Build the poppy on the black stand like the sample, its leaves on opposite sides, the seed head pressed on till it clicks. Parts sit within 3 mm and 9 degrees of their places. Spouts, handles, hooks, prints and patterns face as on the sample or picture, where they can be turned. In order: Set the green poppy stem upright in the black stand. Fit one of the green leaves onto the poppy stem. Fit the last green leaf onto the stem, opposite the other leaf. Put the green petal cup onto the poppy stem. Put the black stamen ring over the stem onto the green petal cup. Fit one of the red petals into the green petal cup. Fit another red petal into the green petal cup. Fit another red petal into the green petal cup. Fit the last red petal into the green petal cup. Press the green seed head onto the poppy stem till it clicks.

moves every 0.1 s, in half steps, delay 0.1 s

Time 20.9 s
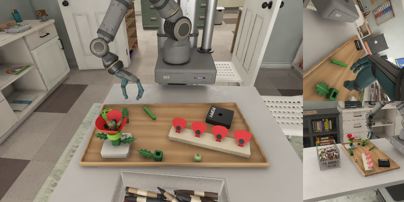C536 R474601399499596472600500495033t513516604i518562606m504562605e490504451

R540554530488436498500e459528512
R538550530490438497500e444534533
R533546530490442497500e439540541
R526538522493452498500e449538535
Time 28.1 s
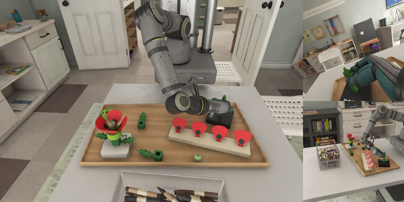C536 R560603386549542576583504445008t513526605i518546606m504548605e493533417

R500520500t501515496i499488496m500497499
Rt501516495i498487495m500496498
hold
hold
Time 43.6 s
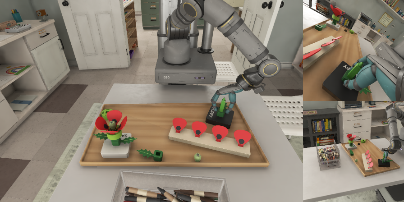C536 R560612388489597479411500546030t513517605i518560606m503560605e534521416

R506422515500498500500t500499500e484456530
R494424507502498499500
R477432492504496499500
R446452467506494498500
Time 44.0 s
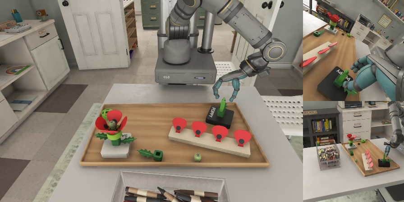C536 R562598391489597479411500545037t513514605i518564606m503564605e531514420

R421474447507492497500
R404498430509492496500
R395514423509490496500
R394526421509490496500
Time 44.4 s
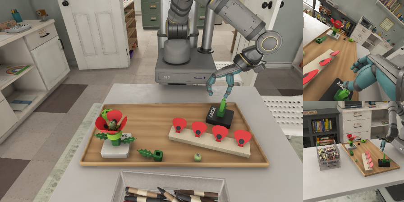C536 R551592384492598483409500542037t513514605i518564606m503564605e524510424

R393530420509490496500
R393532420509490496500
R393534420509490496500
R394538421509488496500
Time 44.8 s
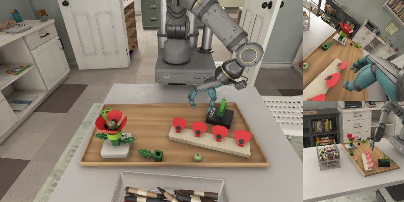C536 R533596371495599489407499537037t513514605i518564606m503564605e517513421

R396540421509490496500
R396542421507490497500
R396542421507490497500
R402546425507488497500
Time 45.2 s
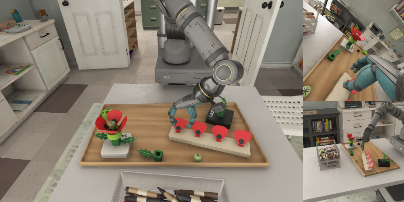C536 R515602357498600495405500531037t513514605i518564606m503564605e511521416

R408546431507490497500
R429542446506492498500
R450532461504494499500
R475520480
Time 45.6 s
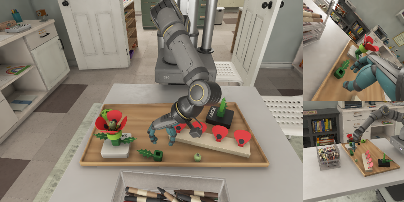C536 R499610346500600500403500525037t513514605i518564606m503564605e508532411

hold
hold
hold
R499504498
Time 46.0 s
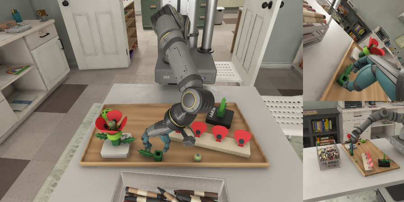C536 R496612343500600500403500524037t513514605i518564606m503564605e507536410

R499510498
R499516498
R500522500
R498528501499498498500
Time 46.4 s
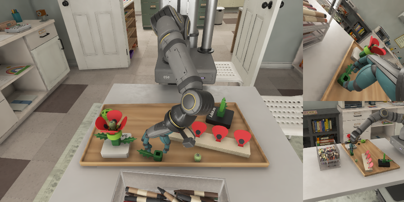C536 R496613343500600500403500524037t513514605i518564606m503564605e508537410

R498532501
R498530501
R500524500500500500500
hold
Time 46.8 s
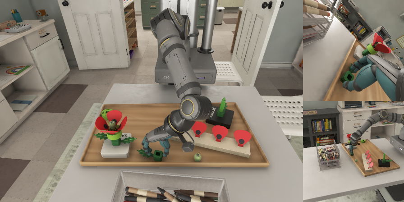C536 R496618343501600500403501523037t513514605i518564606m503564605e507539409

hold
R500504500
hold
hold
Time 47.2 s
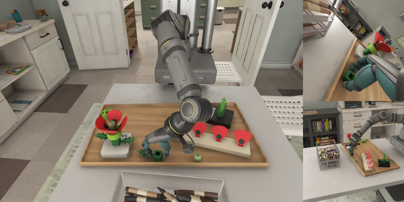C536 R496619343501600500403501523037t513514605i518564606m503564605e508540409

R498502501
hold
Rt500506500i500494500m500495500
hold
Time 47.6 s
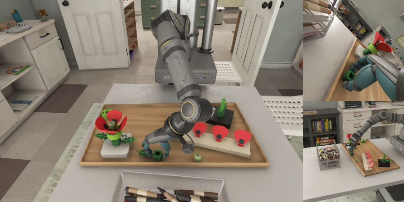C536 R496619343501600500403501523037t513514605i518564606m503564605e508540409

Ri500494500m500495500
Rt499505500i500494500m500495500
Rt499505500i500494500m500495500
Rt499500500i500499500m500494500
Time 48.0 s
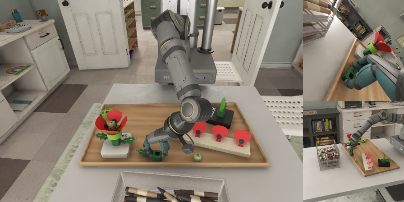C536 R496619343501600500403501523025t513519605i518557606m503558606e507540409

Rt501505499i500497499m500499499
Rt501511497i499494498m500498498
Rt502517495i499491497m500497498
Rt501516496
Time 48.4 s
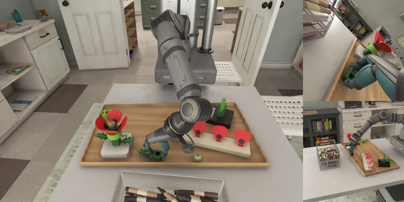C536 R496619343501600500403501523024t513520605i518556606m503557605e507540409

Ri500490497m501495498
Ri500489497
hold
hold
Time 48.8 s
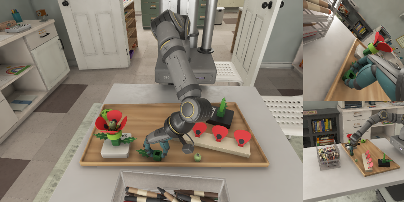C536 R496619343501600500403501523023t513521604i518556605m504557605e507540409

R503494503500498500500
R509482507500494500500
R529464519500482500500
R549448532500468500500
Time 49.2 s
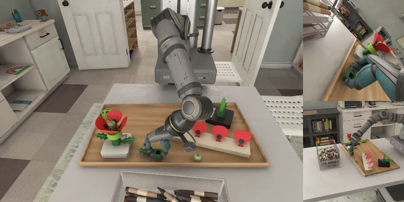C536 R497617344501600500402501521023t513521604i518556605m504557605e507538409

R574440551500454500500
R590438564499444498500
R601442572501440497500
R605444575502438499500
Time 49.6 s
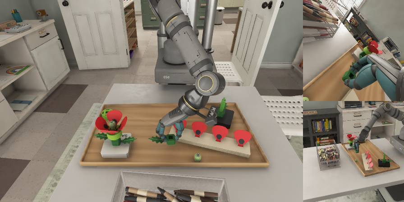C536 R509607352501600500400501494023t513521604i518556605m504557605e507523416

R607448574502438499500
R607450574502438499500e519428570
R607454574502438499500e521436569
R609456575502438499500
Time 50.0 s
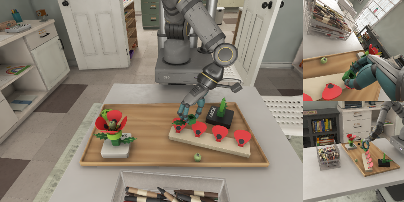C536 R528598364501600500409501459023t513521604i518556605m504557605e510508427

R609458575502438499500
R609462575504440499500
R607474574504440499500
R600484568502444499500
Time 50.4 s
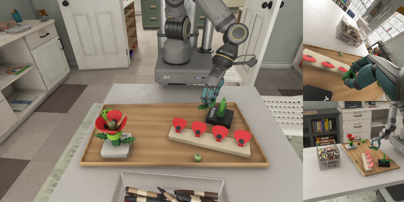C536 R546591377500600501429501429023t513521604i518556605m504557605e515499439

R579498553501454497500
R555506536501468497500
R529510519
R514508507502492499500
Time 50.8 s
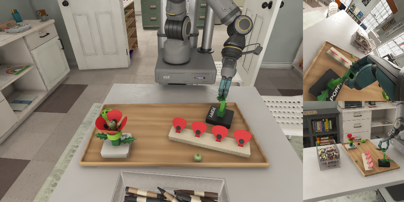C536 R559589386501600502450502413023t513521604i518556605m504557605e519495446

Rt502515496m499496499
hold
hold
hold
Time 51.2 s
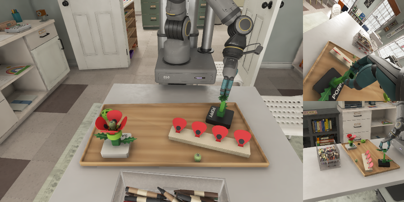C536 R560590387501600502452503412023t513521604i518556605m503557605e520495446

hold
R499502496
hold
hold
R497504499
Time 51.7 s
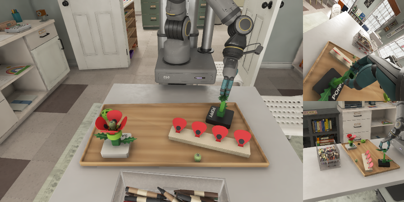C536 R560590387501600503452503412023t513521604i518556605m503557605e520495446

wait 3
R500508500497500499500
R502514499
R503522501496500500500
R503528501496502500500
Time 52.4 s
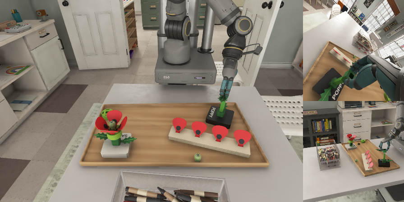C536 R560590387501600502452502412023t513521604i518556605m503557605e520495446

R500534500
R500540500
R498550501498498501500
R498560501
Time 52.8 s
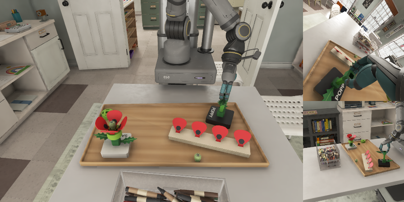C536 R561595387501600500451500413023t513521604i518556605m503557605e520497441

R499566503
R501564502497498499500
R501548502
R500530500
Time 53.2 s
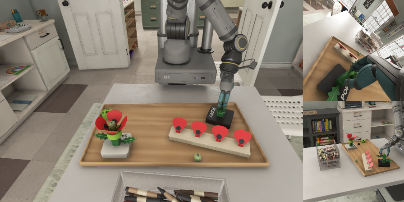C536 R561605387501600499452499412023t513521604i518556605m503557605e521503432

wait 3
Rt501511497i500492498m501497499
Rt500504500i500497500m500499500
Rt500499500i500501500m500501500
R498500501t500499500i500501500
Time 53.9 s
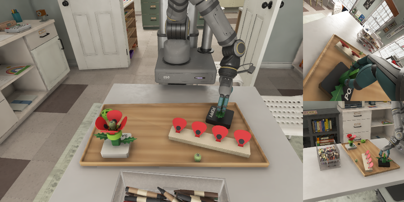C536 R561609387501600498453499412024t513520605i518557606m503557605e521504430

R498492501t500498500i500502500m500502500
R498480501t500498500i500502500m500503500
R496458501500502500500t500495500i500507500m500506500e491472542
R492440501500506500500t500490500i500511500m500511500
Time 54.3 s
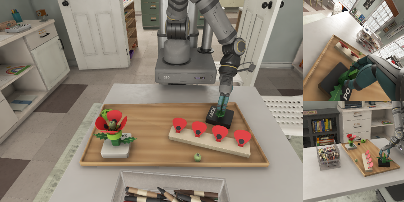C536 R561606387501600498453499412029t513518605i518559606m503560605e521503431

R474434504500518500500t500486500i500515500m500515500
R455440505500532500500t500483500i500517500m500517500
R428458507501548502500
R410476507501560502500i500507499
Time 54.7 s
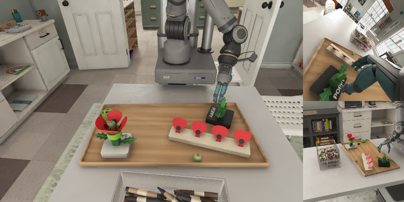C536 R556595388501600498442499418062t513502605i518577606m503577606e520497442

R395492507503566501500
R392500508502568499500m501501500
R389506507502570499500
R390508509500570500500
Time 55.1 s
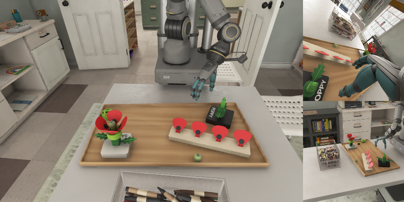C536 R539593390500600498416499446071t513497605i518581605m503581605e520494448

R390512509501570502500
R390514509501568502500
R390516509503568501500
R391516506500570500500
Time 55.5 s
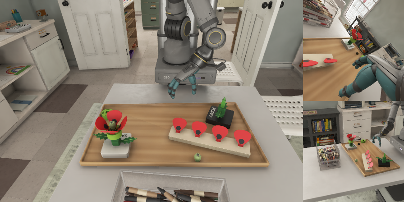C536 R520595392500600499401499484071t513497605i518581605m504581605e516495448

R390516509500570500500
R392516508500570500500
R392518508500568500500e450522481
R392520508500568500500
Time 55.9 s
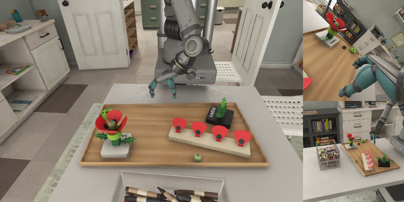C536 R502597393500600499403500525071t513497605i518581605m504581605e510498444

R390522509500568500500
R390522509500570500500
R392524508500570500500
R392524508500570500500
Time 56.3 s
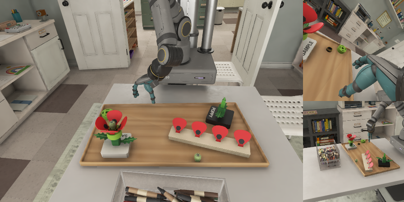C536 R483600395500600499421500562071t513497605i518581605m504581605e500503441

R392526510500568500500
R394526509500568500500
R394530509500568500500
R396532509500568500500
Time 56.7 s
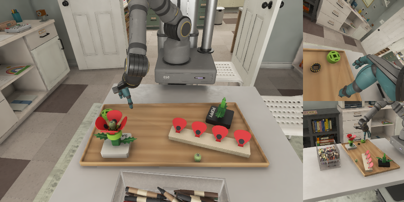C536 R465604396500600500453500588071t513497605i518581605m504581605e491510437

R400538509500566500500
R410540507500562500500
R431538506500550500500
R452532504498536501500
